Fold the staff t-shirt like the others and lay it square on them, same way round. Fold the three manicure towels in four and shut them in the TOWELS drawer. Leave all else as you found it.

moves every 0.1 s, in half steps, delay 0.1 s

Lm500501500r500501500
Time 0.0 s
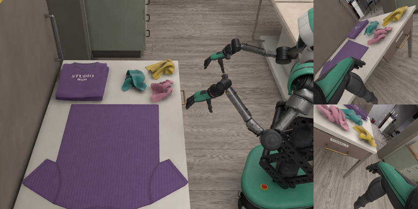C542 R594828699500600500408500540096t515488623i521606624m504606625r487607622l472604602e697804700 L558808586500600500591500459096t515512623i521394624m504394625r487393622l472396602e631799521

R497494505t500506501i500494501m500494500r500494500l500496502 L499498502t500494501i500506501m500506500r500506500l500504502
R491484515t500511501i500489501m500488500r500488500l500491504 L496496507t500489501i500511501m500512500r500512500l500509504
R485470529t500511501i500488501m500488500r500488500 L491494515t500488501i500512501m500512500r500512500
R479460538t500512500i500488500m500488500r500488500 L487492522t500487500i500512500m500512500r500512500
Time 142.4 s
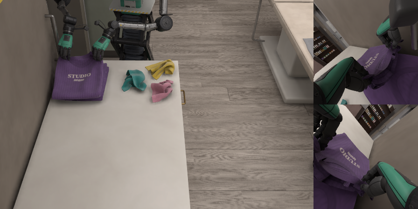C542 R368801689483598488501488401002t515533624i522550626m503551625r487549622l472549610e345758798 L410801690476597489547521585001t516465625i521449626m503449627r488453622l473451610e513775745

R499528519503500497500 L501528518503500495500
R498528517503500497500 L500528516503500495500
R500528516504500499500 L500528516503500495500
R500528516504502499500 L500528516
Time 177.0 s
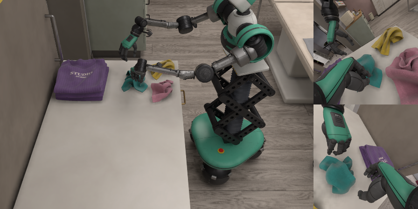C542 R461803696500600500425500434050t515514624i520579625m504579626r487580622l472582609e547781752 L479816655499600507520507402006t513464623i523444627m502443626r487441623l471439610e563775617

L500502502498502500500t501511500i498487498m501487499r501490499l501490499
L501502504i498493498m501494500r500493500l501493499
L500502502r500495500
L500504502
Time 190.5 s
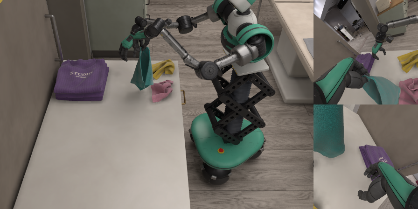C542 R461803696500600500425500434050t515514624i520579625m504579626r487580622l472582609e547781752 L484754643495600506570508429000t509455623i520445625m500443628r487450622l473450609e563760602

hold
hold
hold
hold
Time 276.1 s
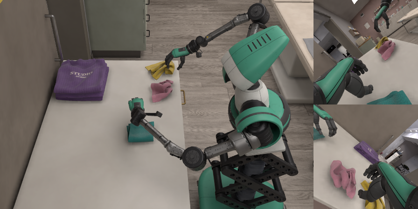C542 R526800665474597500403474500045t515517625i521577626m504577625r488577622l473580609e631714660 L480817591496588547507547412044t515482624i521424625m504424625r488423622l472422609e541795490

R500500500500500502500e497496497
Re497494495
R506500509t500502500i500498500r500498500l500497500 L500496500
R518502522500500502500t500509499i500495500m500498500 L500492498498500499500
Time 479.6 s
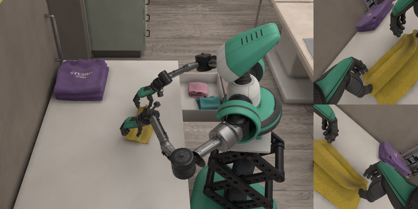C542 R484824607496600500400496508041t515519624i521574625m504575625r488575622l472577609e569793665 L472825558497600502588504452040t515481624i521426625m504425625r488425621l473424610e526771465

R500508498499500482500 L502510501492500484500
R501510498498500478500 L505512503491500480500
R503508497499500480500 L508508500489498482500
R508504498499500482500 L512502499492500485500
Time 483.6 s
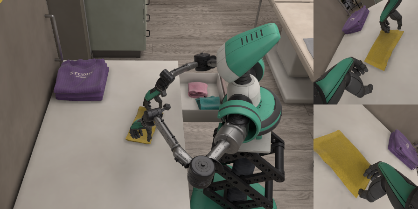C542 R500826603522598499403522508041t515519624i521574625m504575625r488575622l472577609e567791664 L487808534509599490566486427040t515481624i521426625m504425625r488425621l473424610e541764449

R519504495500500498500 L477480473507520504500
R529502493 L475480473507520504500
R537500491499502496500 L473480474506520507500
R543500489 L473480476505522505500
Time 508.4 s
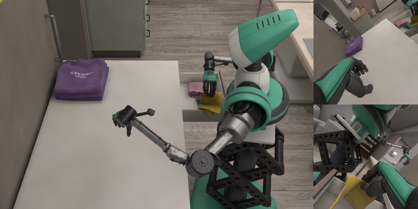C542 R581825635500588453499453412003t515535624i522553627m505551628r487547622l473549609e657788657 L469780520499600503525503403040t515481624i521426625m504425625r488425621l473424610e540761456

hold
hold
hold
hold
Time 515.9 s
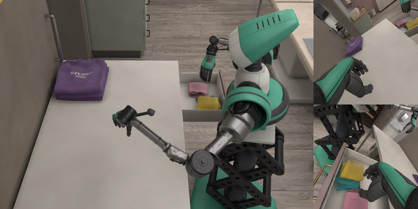C542 R581825674501600499465499406040t515519624i521574626m504574626r488575622l473577609e662772666 L469780520499600503525503403040t515481624i521426625m504425625r488425621l473424610e540761456

R499474496506518499500
R500486498504510499500
hold
hold
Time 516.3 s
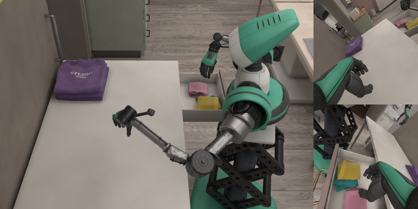C542 R581819673502600504452504412040t515519624i521574626m504574626r488575622l473577609e665772662 L469780520499600503525503403040t515481624i521426625m504425625r488425621l473424610e540761456

hold
hold
hold
R500500498
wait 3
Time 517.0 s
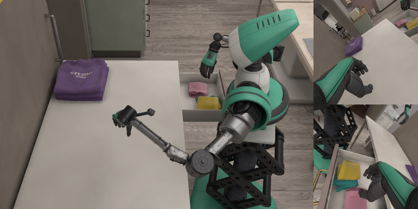C542 R581819673502600504452504412040t515519624i521574626m504574626r488575622l473577609e665772662 L469780520499600503525503403040t515481624i521426625m504425625r488425621l473424610e540761456

R498508492500494500500
R494516485502486500500
R488526476504480499500
R484532471503476497500
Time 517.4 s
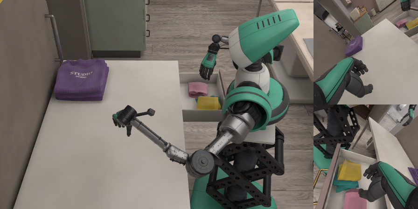C542 R580821671502600505458505409040t515519624i521574626m504574626r488575622l473577609e665772663 L469780520499600503525503403040t515481624i521426625m504425625r488425621l473424610e540761456

R484536471504472499500
R485538475506472499500
R488540476506472499500
R489542480504474499500e470482528
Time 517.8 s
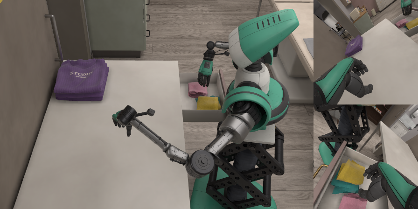C542 R577830665503600509477509403040t515519624i521574626m504574626r488575622l473577609e660770668 L469780520499600503525503403040t515481624i521426625m504425625r488425621l473424610e540761456

R489544482502478501500e472482526
R490544484502482501500
R490546486504486501500
R489548488504486501500
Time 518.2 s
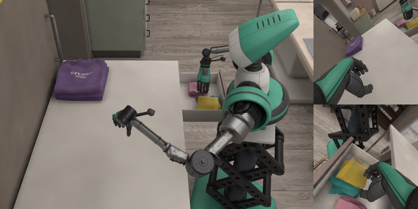C542 R575839662501599512492512401040t515519624i521574626m504574626r488575622l473577609e653767674 L469780520499600503525503403040t515481624i521426625m504425625r488425621l473424610e540761456

R494548491502488500500
R497546495502492500500e471492516
R500538498500496502500e482498509
R500528500500498502500e491500504
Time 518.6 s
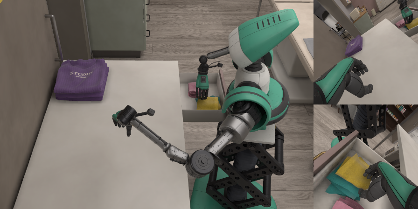C542 R574850661501599514499514401040t515519624i521574626m504574626r488575622l473577609e646765678 L469780520499600503525503403040t515481624i521426625m504425625r488425621l473424610e540761456

R502514500e496502501
Re500500500 L500498500
R500500498
hold
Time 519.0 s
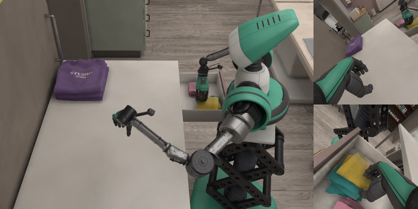C542 R574852661501599514500514401040t515519624i521574626m504574626r488575622l473577609e645765678 L469780520499600503525503403040t515481624i521426625m504425625r488425621l473424610e540761456

hold
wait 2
R500502500
hold
R500502502
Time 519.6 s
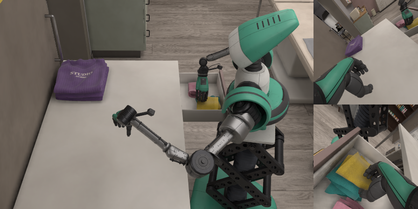C542 R574853661500599514499514401040t515519624i521574626m504574626r488575622l473577609e645765678 L469780520499600503525503403040t515481624i521426625m504425625r488425621l473424610e540761456

R502504500
R502504500
R500502500
R500502500
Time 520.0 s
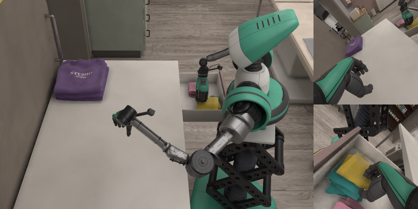C542 R574853661500599514499514401040t515519624i521574626m504574626r488575622l473577609e645766678 L469780520499600503525503403040t515481624i521426625m504425625r488425621l473424610e540761456

R500504500
hold
R500502502
R500504502
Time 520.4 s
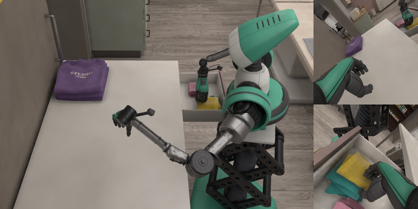C542 R574854661500599514499514401040t515519624i521574626m504574626r488575622l473577609e644766678 L469780520499600503525503403040t515481624i521426625m504425625r488425621l473424610e540761456

R500504500
hold
R500502500
hold
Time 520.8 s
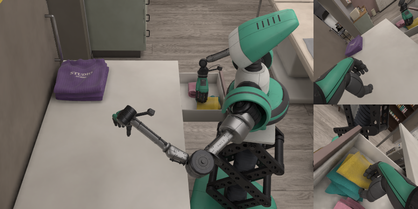C542 R574855661500599514499514401040t515519624i521574626m504574626r488575622l473577609e644767678 L469780520499600503525503403040t515481624i521426625m504425625r488425621l473424610e540761456

hold
R500500500
R500502500
hold
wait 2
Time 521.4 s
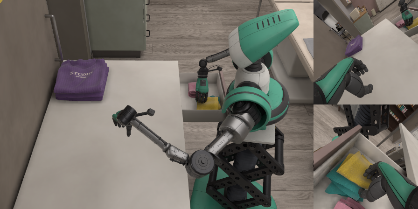C542 R574855661500599514499514401040t515519624i521574626m504574626r488575622l473577609e644767678 L469780520499600503525503403040t515481624i521426625m504425625r488425621l473424610e540761456

hold
R500502500
hold
R500502500
R500502500m500501499
R500504502
hold
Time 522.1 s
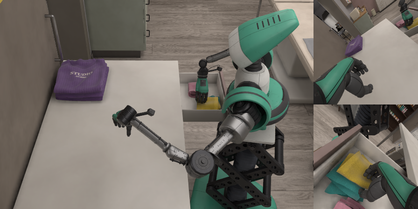C542 R574856661500599514499514401040t515519624i521574626m504574625r488575622l473577609e644767678 L469780520499600503525503403040t515481624i521426625m504425625r488425621l473424610e540761456

hold
Ri500500499
R500502500m501500501
hold
hold
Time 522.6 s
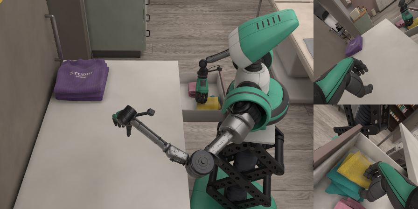C542 R574856661500599514499514401040t515519624i521575625m504575625r488575622l473577609e644768678 L469780520499600503525503403040t515481624i521426625m504425625r488425621l473424610e540761456

R501502498496500501500r500499500l500499500
R501502496492500500500t500504500i500497501m499495500r500495500l500495500
R500504494492500500500i500497501
R500504494494500500500t500504500i500497501m500495500r500495500l500495500
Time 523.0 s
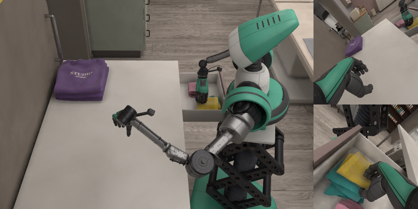C542 R574856660500599510499510401036t516521624i521572625m504572625r488572622l473574609e644769677 L469780520499600503525503403040t515481624i521426625m504425625r488425621l473424610e540761456

R500502494496500499500t499504500i500496500m500495500r500495500l500495500
R500500494i500496500m500495500r500495500l500495500
R500500494t500504500i500496500m500495500r500495500l500495500
R500502494t500504500i500496500m500495500r500495500l500495500
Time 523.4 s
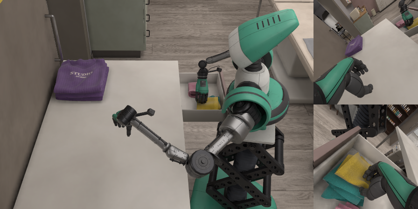C542 R574857659501600507499507400025t515525624i521566625m504565625r488566622l473568609e644770677 L469780520499600503525503403040t515481624i521426625m504425625r488425621l473424610e540761456

R500502494t500504500i500496500m500495500r500495500l500495500
R498500492t500504500i500496500m500495500r500495500l500495500
R500500492t500504500i500496500m500495500r500495500l500495500
R500500494t500505500i500497500m500495500r500495500l500495500
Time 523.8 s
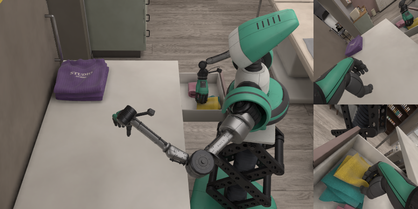C542 R574857657501600508499508400016t515529624i521560625m504560625r488560622l473561609e644770677 L469780520499600503525503403040t515481624i521426625m504425625r488425621l473424610e540761456

R500500494t500505500i500497501m500495500r500495500l500495500
R500502494t500506500i500497501m500495500r500495500l500495500
Rt500507499i500495500m500494499r500494500l500495500
R500500498t500503499i500494499m500494499r500494500l500495500
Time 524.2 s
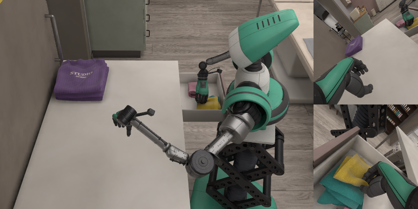C542 R574857656501600508499508400010t515531625i521557626m504555626r488554622l472555609e644770677 L469780520499600503525503403040t515481624i521426625m504425625r488425621l473424610e540761456

Ri500493499m500493499r500494499l500495500
Rt500504499m500493499l500496500
Ri500494499
Rt500508498i500497499m501497498r500499500
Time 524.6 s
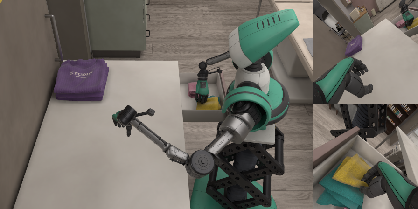C542 R574857656501600508499508400009t515528626i521552626m503551627r487547621l472549609e644770677 L469780520499600503525503403040t515481624i521426625m504425625r488425621l473424610e540761456

Rt502524493i499490496m501493496
Rt504539484i498482492m501489494
Rt506548476i497476488m501486492
hold
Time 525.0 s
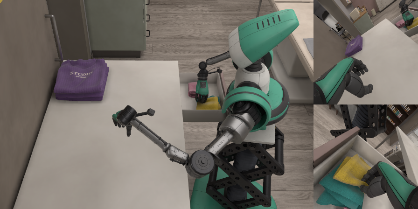C542 R574857656501600508499508400005t515531625i521552626m502550626r487547622l472549609e644770677 L469780520499600503525503403040t515481624i521426625m504425625r488425621l473424610e540761456

hold
R502492500498500500500i497475487m501485492
R501482498
R503468497496500501500
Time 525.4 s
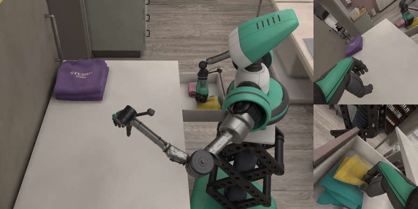C542 R574856656500600507499507400004t515532625i521552626m504550626r487547622l472549609e644770677 L469780520499600503525503403040t515481624i521426625m504425625r488425621l473424610e540761456

R503458495494500501500t506545476i497474487
R506456492494502500500
R506456490494502500500
R507456486494504500500t506545476
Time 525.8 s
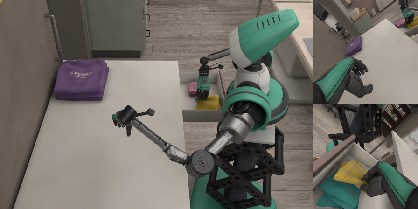C542 R575847654500600503499503400004t515533625i522553626m503550627r487547622l472549609e647766677 L469780520499600503525503403040t515481624i521426625m504425625r488425621l473424610e540761456

R508456483494504500500
R508456483
R506458484496502499500i496473486
R502458485494504500500
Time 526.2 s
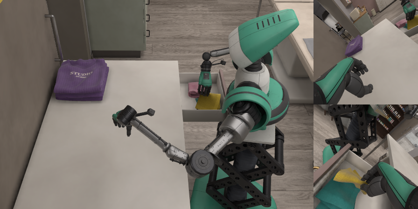C542 R576838651500600499497499400003t515533625i522553626m503550627r487547622l472549609e652766674 L469780520499600503525503403040t515481624i521426625m504425625r488425621l473424610e540761456

R499456488
R496456491496502501500
R494456493496502501500
R494454493496504499500e502496500
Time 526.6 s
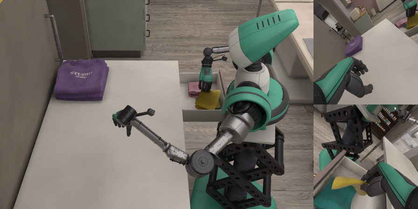C542 R576829648499600496495495400003t515533625i522553626m503551627r487547622l472549609e656767672 L469780520499600503525503403040t515481624i521426625m504425625r488425621l473424610e540761456

R494454493496504499500
R492454494496502499500
R491456496496502501500
R489464499496502501500
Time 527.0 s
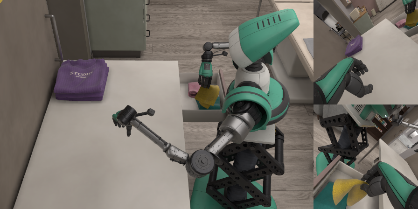C542 R575819646499600493493493400003t515533625i522553626m503551627r487547622l472549609e656767672 L469780520499600503525503403040t515481624i521426625m504425625r488425621l473424610e540761456

R494474500
hold
R500496500
hold
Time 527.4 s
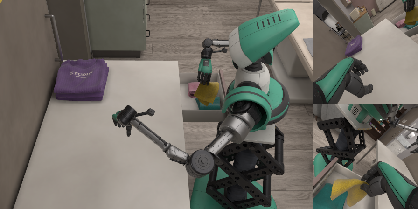C542 R574814646499600492493491401003t514533625i522553626m503551627r487547622l472549609e655767672 L469780520499600503525503403040t515481624i521426625m504425625r488425621l473424610e540761456

hold
hold
hold
hold
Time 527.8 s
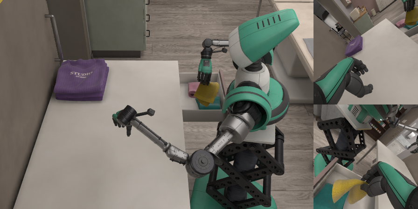C542 R574814646499600491493491401003t514533625i522553626m503551627r487547622l472549609e655767672 L469780520499600503525503403040t515481624i521426625m504425625r488425621l473424610e540761456

hold
Re499516494
R500498498e498538484
Re496554476
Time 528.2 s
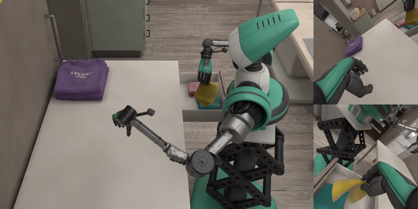C542 R574814646499600492493492401003t514533625i522553626m503551627r487547622l472549609e655768672 L469780520499600503525503403040t515481624i521426625m504425625r488425621l473424610e540761456

R500500498e493556473
R500500498e488558470
R499498496498500499500e486558469
R495490495e479550474
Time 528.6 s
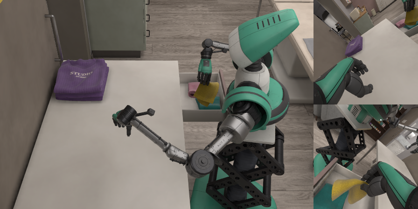C542 R574814646499600492493492401003t514533625i522553626m503551627r487547622l472549609e654780666 L469780520499600503525503403040t515481624i521426625m504425625r488425621l473424610e540761456

R490474494500502500500e479528491
R481454490
R473440484502502500500
R466438480502504500500
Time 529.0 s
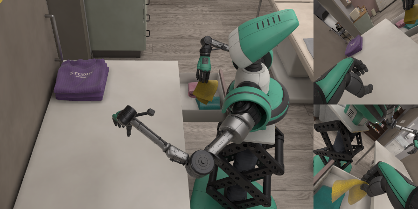C542 R571807645499600492491492401003t514533625i522553626m503551627r487547622l472549609e649787664 L469780520499600503525503403040t515481624i521426625m504425625r488425621l473424610e540761456

R465444478
R462456475500504500500
R460466471500504500500
R455472468500504500500
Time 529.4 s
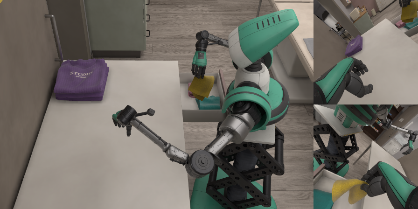C542 R563797640500600493489493401003t514533625i522553626m503551627r487547622l472549609e640782672 L469780520499600503525503403040t515481624i521426625m504425625r488425621l473424610e540761456

R452476465500504502500
R448478460500504502500
R445480454500504502500
R444482450
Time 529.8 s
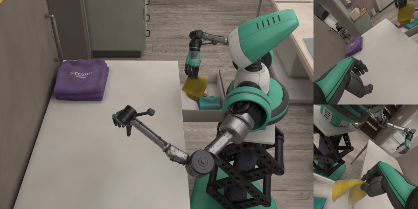C542 R553792632500600495486495401003t514533625i522553626m503551627r487547622l472549609e630774679 L469780520499600503525503403040t515481624i521426625m504425625r488425621l473424610e540761456

R442486451500504502500
R441488449502504501500
R441492449
R444494450500504500500
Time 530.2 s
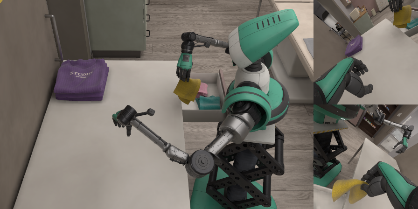C542 R541789622500600496483496402003t514533625i522553626m503551627r487547622l472549609e613776679 L469780520499600503525503403040t515481624i521426625m504425625r488425621l473424610e540761456

R445496454500504500500
R445498456502504501500
R447498456502504501500
R447498456500504502500
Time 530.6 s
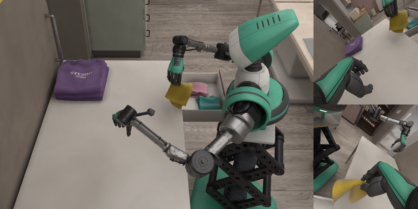C542 R529789613500600497480497402003t514533625i522553626m503551627r487547622l472549609e597780673 L469780520499600503525503403040t515481624i521426625m504425625r488425621l473424610e540761456

R447500456500504502500
R446500458500506502500
R446498458502506500500
R448498458502504500500
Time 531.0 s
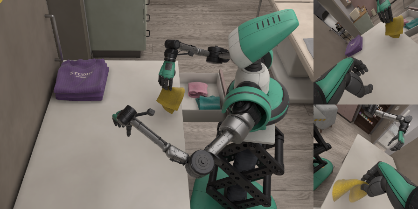C542 R517789604500600498476498403003t514533625i522552626m503551627r487547622l472549609e584781666 L469780520499600503525503403040t515481624i521426625m504425625r488425621l473424610e540761456

R448498458500504502500
R446500458500506502500
R444498459
R446498458502504501500
